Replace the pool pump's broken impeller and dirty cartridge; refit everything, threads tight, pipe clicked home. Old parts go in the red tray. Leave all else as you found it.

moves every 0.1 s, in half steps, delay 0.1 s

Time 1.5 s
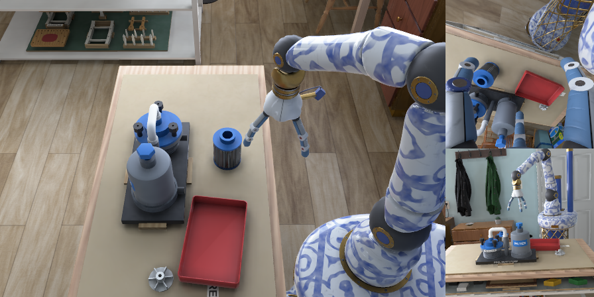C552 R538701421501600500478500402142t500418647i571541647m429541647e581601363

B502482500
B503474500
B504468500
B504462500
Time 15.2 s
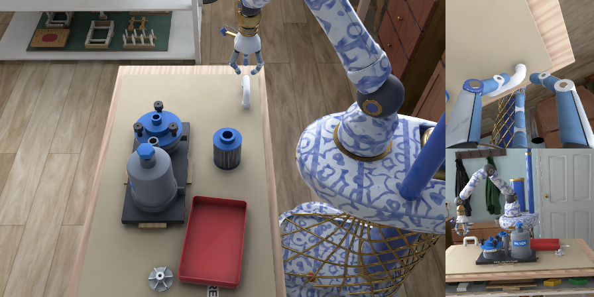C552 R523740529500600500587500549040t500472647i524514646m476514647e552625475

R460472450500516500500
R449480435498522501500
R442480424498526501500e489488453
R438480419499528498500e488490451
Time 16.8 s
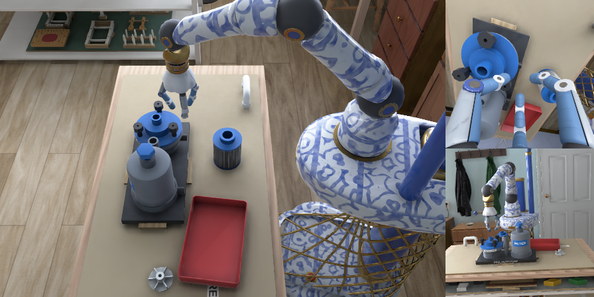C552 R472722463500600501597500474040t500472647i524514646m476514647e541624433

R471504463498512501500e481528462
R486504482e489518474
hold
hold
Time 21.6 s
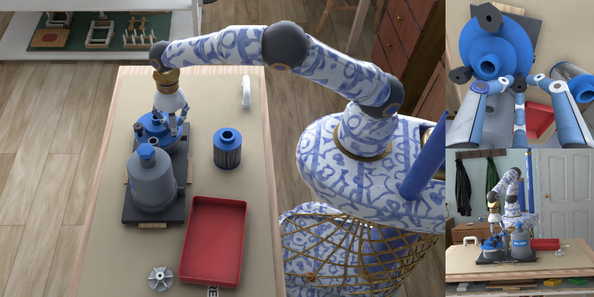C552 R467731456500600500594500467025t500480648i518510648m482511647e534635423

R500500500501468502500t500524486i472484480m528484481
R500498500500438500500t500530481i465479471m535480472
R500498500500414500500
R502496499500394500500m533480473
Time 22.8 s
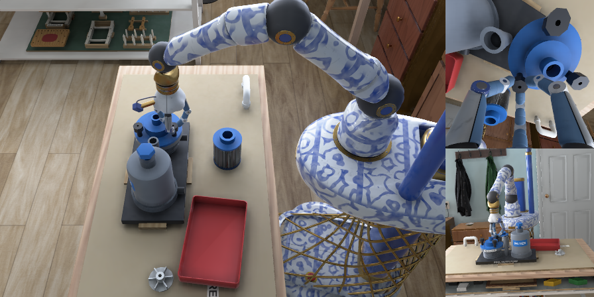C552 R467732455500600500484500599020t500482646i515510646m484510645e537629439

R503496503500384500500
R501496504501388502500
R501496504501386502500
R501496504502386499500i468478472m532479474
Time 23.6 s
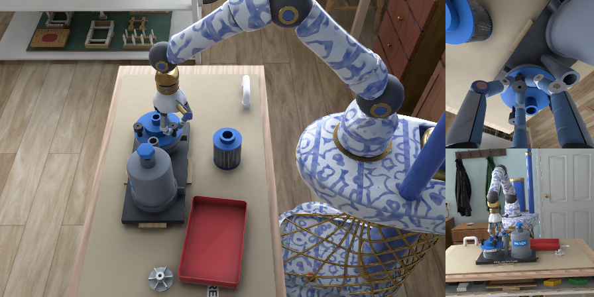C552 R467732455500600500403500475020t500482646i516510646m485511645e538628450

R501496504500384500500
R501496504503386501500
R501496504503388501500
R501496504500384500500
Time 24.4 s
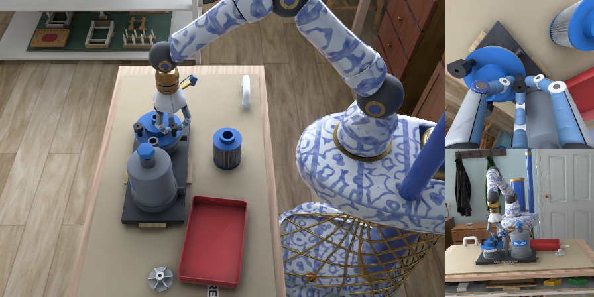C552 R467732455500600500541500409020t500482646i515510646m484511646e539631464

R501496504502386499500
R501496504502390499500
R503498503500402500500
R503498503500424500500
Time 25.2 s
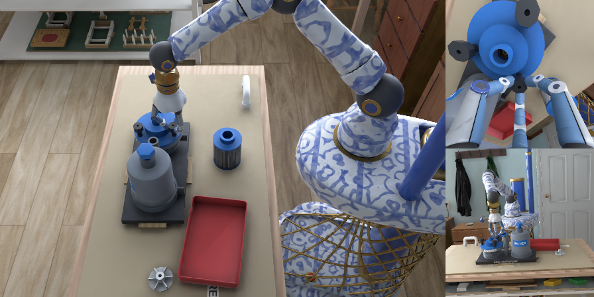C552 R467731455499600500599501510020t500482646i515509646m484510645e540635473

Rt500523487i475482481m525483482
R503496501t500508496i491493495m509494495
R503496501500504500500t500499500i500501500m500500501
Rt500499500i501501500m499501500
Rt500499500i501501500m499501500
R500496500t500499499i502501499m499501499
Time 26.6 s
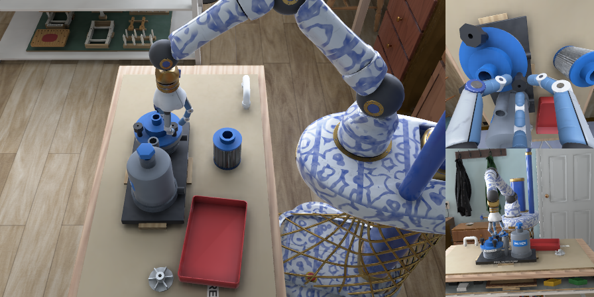C552 R467730456500600500563500423032t500476646i520513646m479513646e540631464

R500498500498614501500t500499501
R500498500500614500500
R499500498500612500500
R500498500500614500500
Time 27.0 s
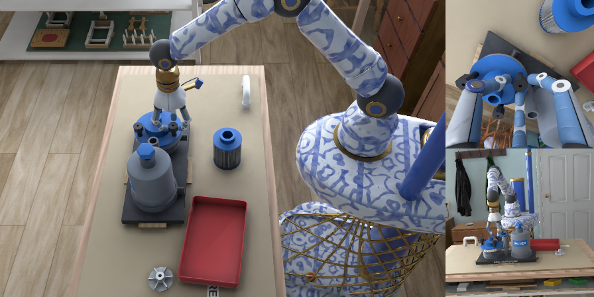C552 R467730456500600500492500400033t500475647i521512647m478512647e540629459

R500498500499616498500
R500500500498614501500
R500500500498614501500
R500500500500614500500
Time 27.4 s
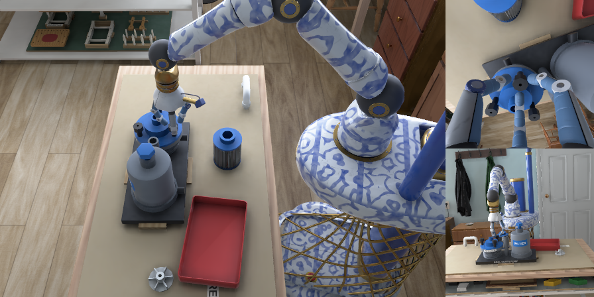C552 R467730455500600500412500452033t500475647i521512647m478512647e539628451

R500500500500614500500
R500500500498616501500
R500498500498614501500
R500498500500616500500
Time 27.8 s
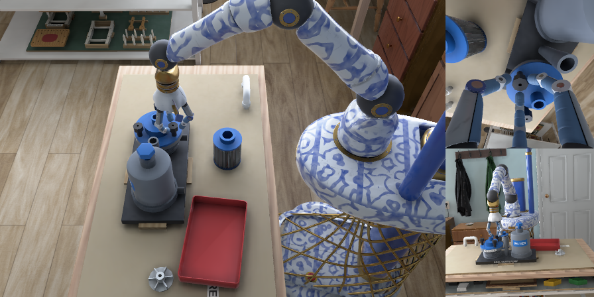C552 R467730456500600500403500526033t500475647i521512647m478512647e538627446

R500500500499614498500
R500500500498614501500
R500500500500612500500
R502500499500614500500
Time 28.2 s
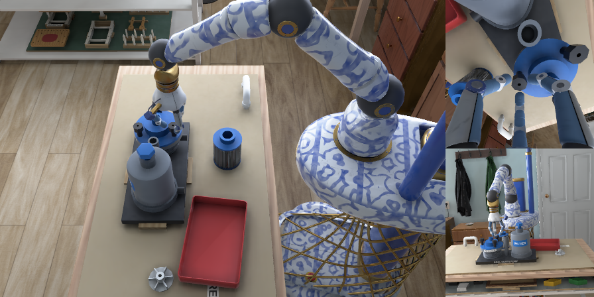C552 R467730456500600500459500591033t500475647i521512647m478512647e537628440

R502500499500614500500
R500500500500614500500
R500500500498614501500
R500500500498614501500
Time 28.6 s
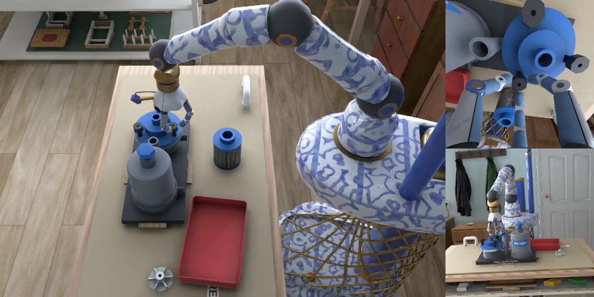C552 R467730456500600500554500584033t500475647i521512647m478512647e536630432

R500500500499614498500
R500500500499614498500
R500500500500610500500
R500500500500598500500
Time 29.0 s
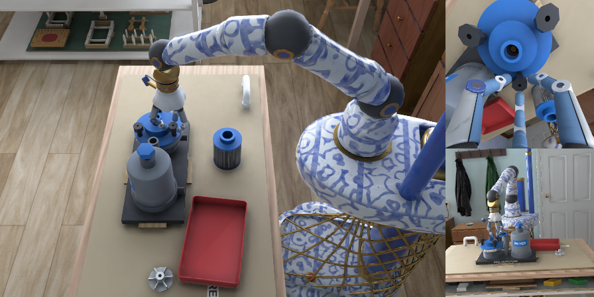C552 R467730456500600500597500524033t500475647i521512647m478512647e535632427

R500498500500578500500
R500500500500544500500
hold
hold
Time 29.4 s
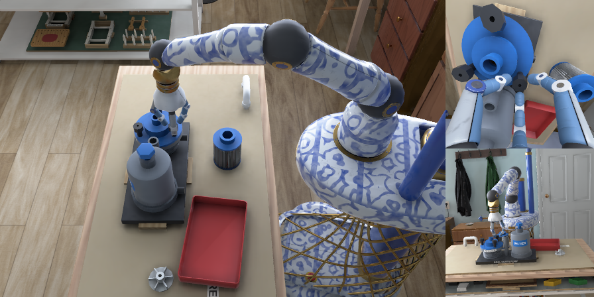C552 R467730456500600500594500467033t500475647i521512647m478512647e534634423

hold
R500504500t500506500i495498500m505497500
R500510500500498500500
Rt500506500i495497500m505497500
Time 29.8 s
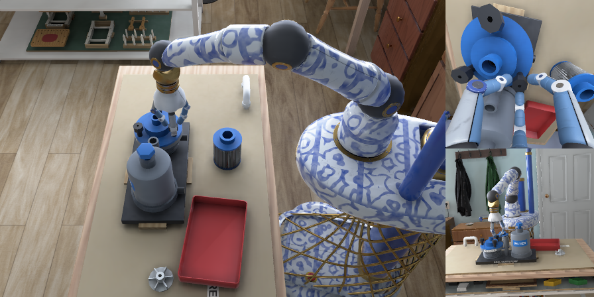C552 R467731456500600500594500466029t500478647i519511647m480511647e534634423

R503500501500494500500t500501500i495497500m505497500
R503498501500468500500t500505498i495497498m505497498
R500500500500440500500t500512495i488493494m513493493
R500500500500412500500t500518491i482489488m520490487
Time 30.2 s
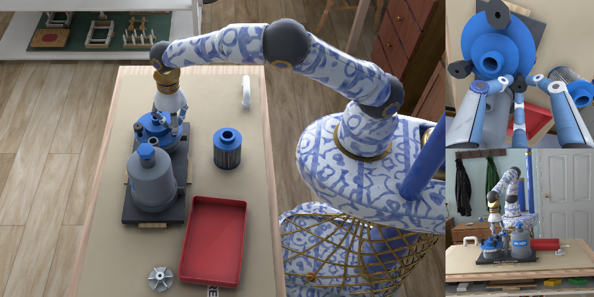C552 R467731456500600500599500484024t500479647i516510647m482509648e534634423

R502498499500394500500t500518491i481488488m522489487
R503498501500388500500m521490488
R503498501501386502500
R503498501503384501500
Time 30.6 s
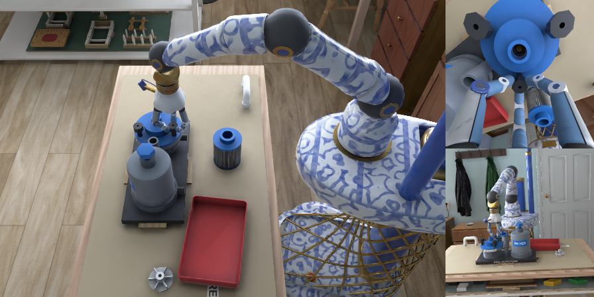C552 R467732455500600500581500559022t500481647i516509646m483509646e535631429

R501496502502386499500
R501496502500384500500
R503498501500386500500
R503496501500386500500
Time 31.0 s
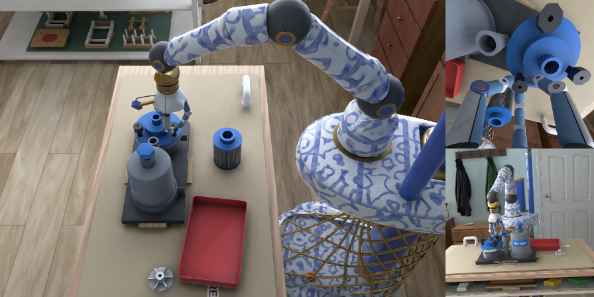C552 R467732455500600500495500600022t500481647i516509646m483509646e536629437

R501496502500386500500
R501498504500386500500
R501496502501386502500
R501496502503386501500
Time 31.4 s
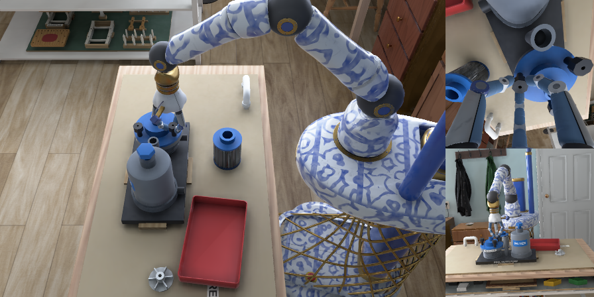C552 R467732455500600500427500568022t500481647i516509647m484509646e537628442

R501496502502386499500
R501496502500384500500
R501496502500384500500
R501496502502386499500
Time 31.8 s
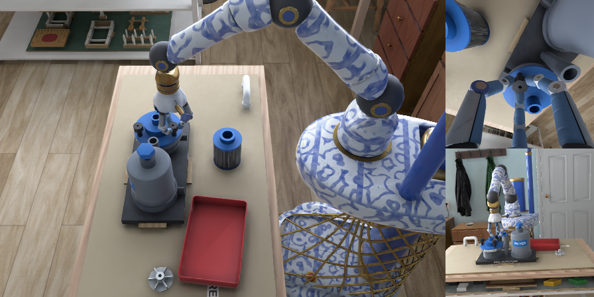C552 R467732455500600500401500486022t500481646i516510647m484509646e538628449

R501498502502388499500
R501498502500386500500
R501496502500384500500
R500496500500386500500
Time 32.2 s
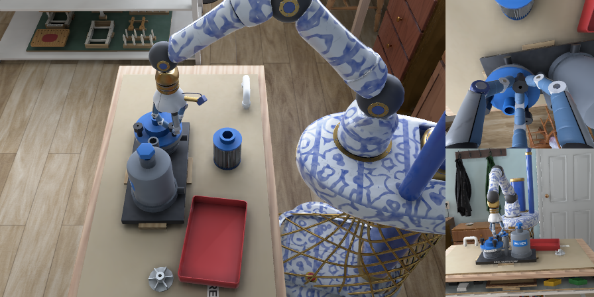C552 R467732455500600500447500415022t500482646i516510647m484510646e539629455

R502498499500386500500
R503498501500384500500t500516492i480487487
R503496501500384500500
R503496501500384500500
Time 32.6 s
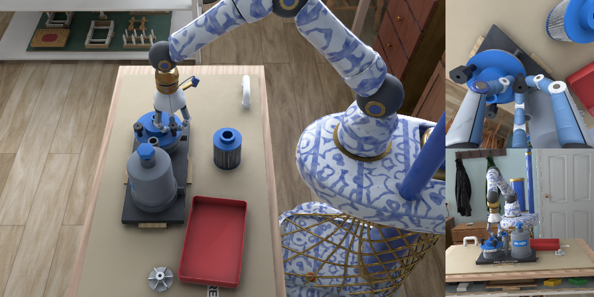C552 R467731455500600500532500405022t500482646i516510646m483509646e539631462

R503498501502386499500
R503498501502384499500
R503496501500390500500
R503498501500404500500
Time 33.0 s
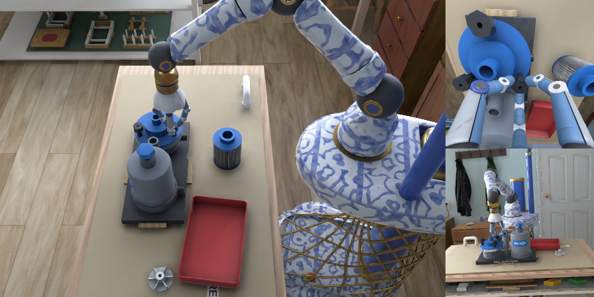C552 R467731455500600500593500464022t500481646i516510646m483509646e539633468

R504498501500424500500
R504498501500456500500i482487488m521490488
hold
hold
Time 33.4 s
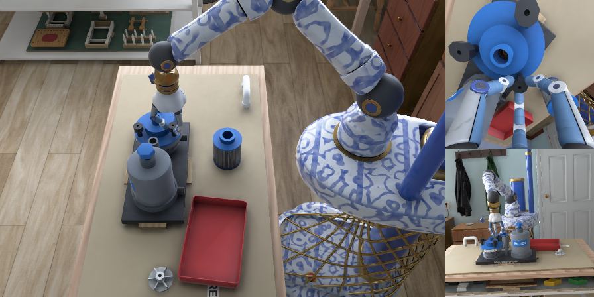C552 R467731455499600500600501510022t500481646i516510646m483509646e540635473

R500498500500500500500
hold
hold
R503498501
R500500500500500500500
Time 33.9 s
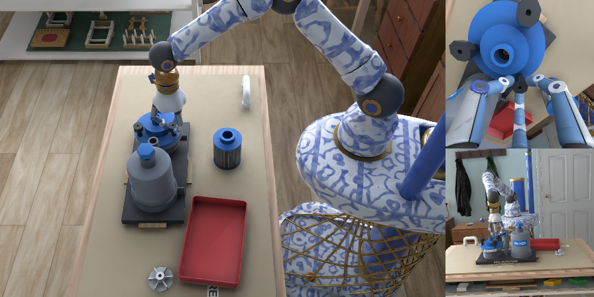C552 R467731455499600500599501510022t500481646i516510646m483509646e540635473

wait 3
Rt500515493i482488489m520491489
R503498501500502500500t500507497i491494496m510496496
R503496501500504500500t500499500i499500500m500500501
Ri501501500m499500500
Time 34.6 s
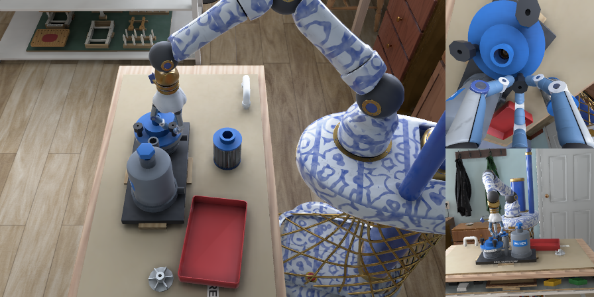C552 R467731455499600500600501509023t500480647i516509646m483510647e540635473

Rt500499500i501501500m499501500
R502496499t500499499i502501499m499501499
R502492499500504500500t500498499i503502499m498502499
R500494500500528500500t500498499m498502499
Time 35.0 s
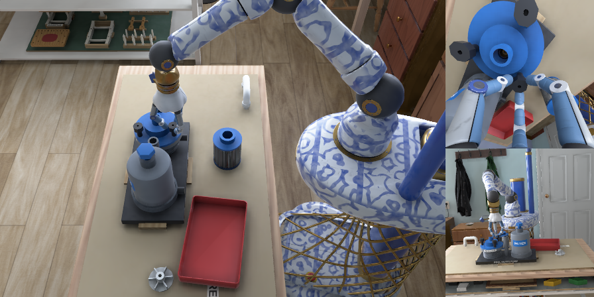C552 R467731455499600500600501508027t500478647i518511646m481510647e540635472

R500498500499558498500t500498500i502501500
R500500500500584500500
R500500500500602500500
R500498500500606500500
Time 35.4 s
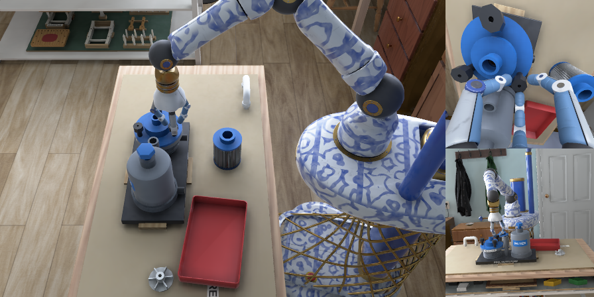C552 R467730455500600500591500459032t500476646i520512646m479512646e540633469

R500498500500608500500
R500498500500610500500i501501500
R500500500500608500500
R500500500500608500500
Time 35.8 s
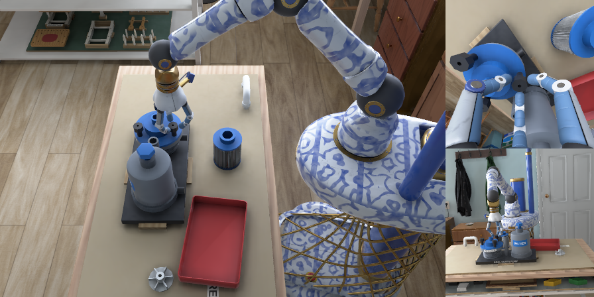C552 R467730455500600500531500405033t500475646i521512646m479512646e540630463

R500500500498610501500
R500498500498608501500
R500498500500608500500
R500500500500608500500
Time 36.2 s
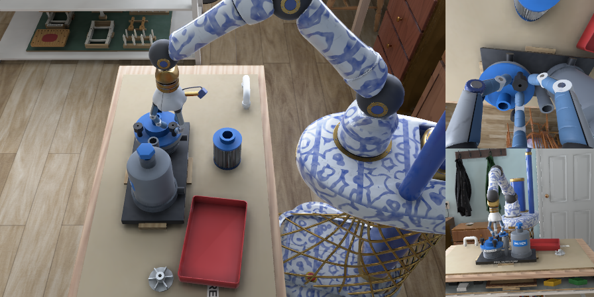C552 R467730455500600500450500413033t500475646i521513646m479512646e539629457

R500500500500610500500
R500500500500608500500
R500500500498608501500
R500498500498610501500
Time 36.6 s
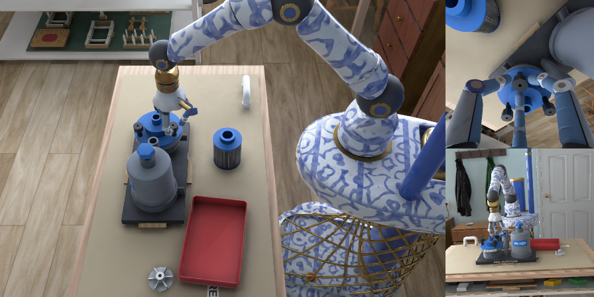C552 R467730455500600500402500478033t500475646i521513646m479512646e539628450

R501498502500610500500
R500500500500608500500
R500500500498610501500
R500500500498608501500
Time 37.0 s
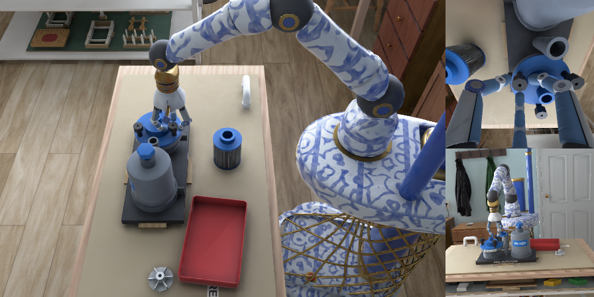C552 R467730455500600500419500558033t500475646i521513646m479512646e538627444

R500500500499608498500
R500500500499608498500
R503500501500608500500
R503500501500608500500
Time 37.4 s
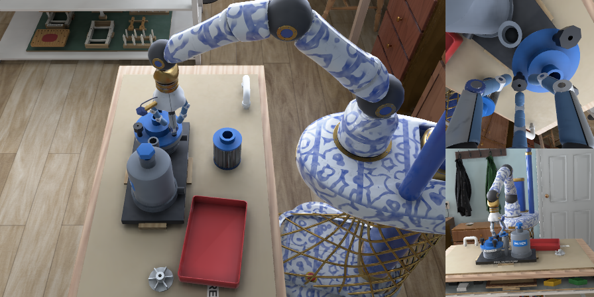C552 R467730455500600500489500599033t500475646i521513646m479512646e537628438

R500500500500608500500
R499500498500610500500
R500500500500608500500
R501500502500608500500
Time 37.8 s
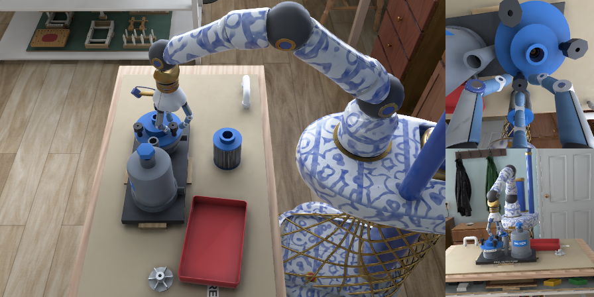C552 R467730455500600500566500575033t500475646i521513646m479512646e536630432

R500500500498606501500
R499500498498592501500
R500500500500574500500
R501500502500542500500
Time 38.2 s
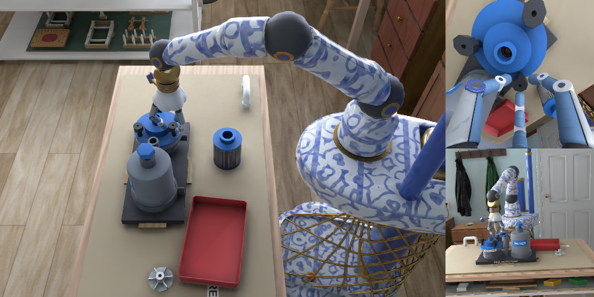C552 R467730456499600500599501510033t500475646i521513646m479512646e535632427

hold
hold
hold
R500504500t500502500i499499500m501499500
R500508500t500504500i497498500m503498500
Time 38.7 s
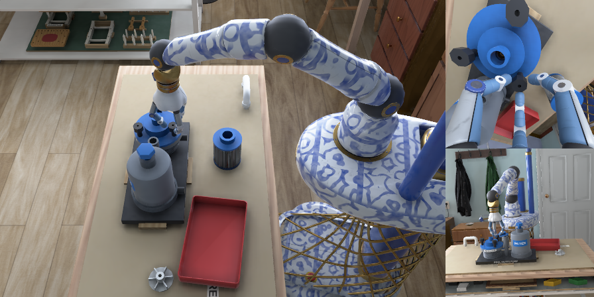C552 R467730456499600500600501499033t500475646i521513646m479512646e535632425

R500506500499498498500t500505500
R500500500500494500500t500504500i497498500m503498500
R503498501500470500500t500499500i497498500m503498500
R503498501502442499500t500499500i497498501m499500501
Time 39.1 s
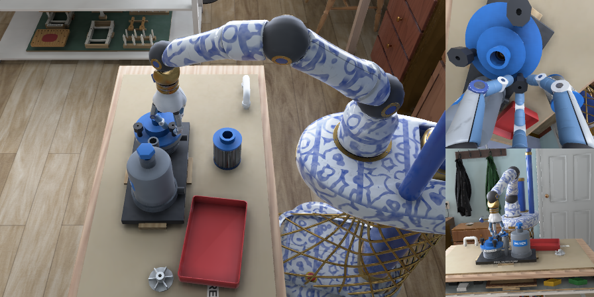C552 R467731456500600500600500501027t500479647i519511646m481511646e534633426

R500498500502416499500i497498500m499501500
R500498500501396502500i496498500
R500500500501390502500t500504498i496498498m505498498
R500500500500390500500t500510496i489493494m513493494
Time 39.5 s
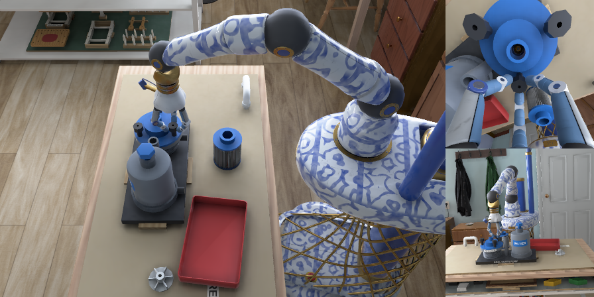C552 R467731456500600500575500566026t500478647i516511647m481511646e536630431

R499498498500388500500t500515493i483488489m519489490
R500498500500388500500t500516493i481487488m519489490
R502498499500390500500m518489490
R502498499500390500500
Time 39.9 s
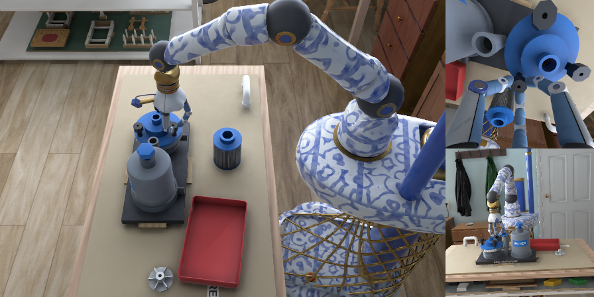C552 R467732456500600500501500600021t500480646i514510646m485509645e536629438

R502498499500388500500
R502498499500388500500i482486488
R502498499500392500500
R504498499500392500500
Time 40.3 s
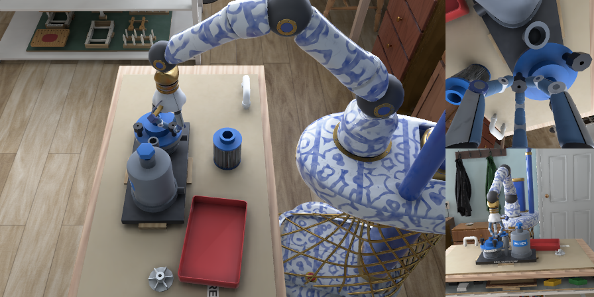C552 R467731455500600500432500573021t500480646i514510646m485510646e537628443

R504498501502388499500
R504498501502388499500
R504498501500390500500
R503498501500390500500
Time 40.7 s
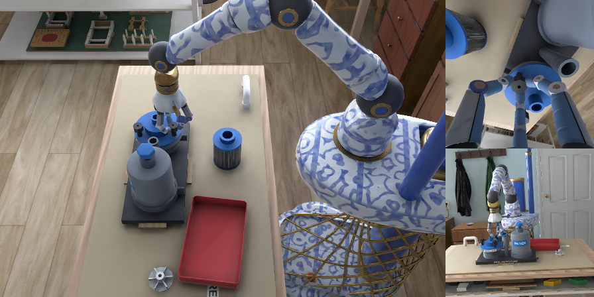C552 R467731455500600500401500488021t500480646i514510646m485510646e538628450

R503498503500390500500
R503498503502390499500
R503498503502390499500
R503498503500388500500
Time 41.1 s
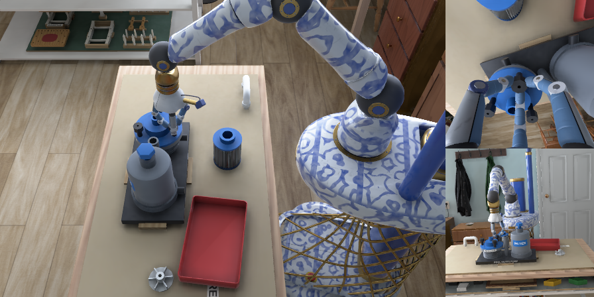C552 R467731455500600500435500424021t500480646i514510646m485510646e539628455

R503498503500390500500
R501498504502390499500
R501498504502390499500
R501498504500388500500i483485488m517488489
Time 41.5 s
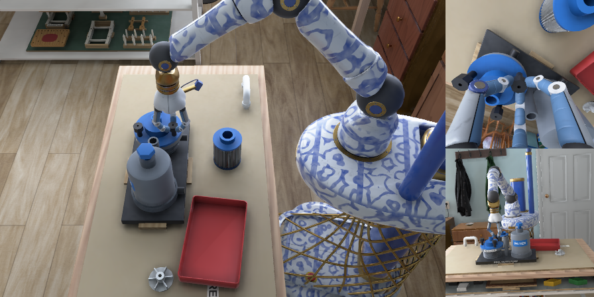C552 R467731455500600500514500401021t500480646i514511646m484510646e539630461

R501498504500390500500
R501498504502392499500
R499498503502406499500
R499498503500424500500
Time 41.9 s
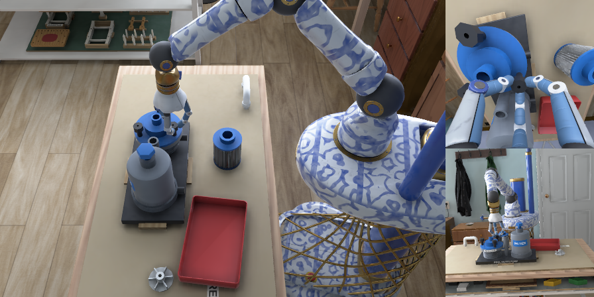C552 R467731455500600500583500444021t500480646i514510646m484510646e540633468

R499494503500458500500
R499492503
hold
hold
